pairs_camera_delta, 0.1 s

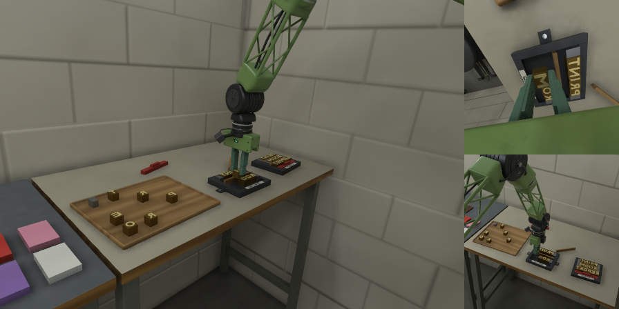R 20 61 930, -7 95 31, -74 -26 63, 25. Base. Camera 395, 8 -95 -30

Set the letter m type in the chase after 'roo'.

position x=+0 y=+3 z=+0 grip=-12 | base forward=+0 left=+0 turn_left=+0.0
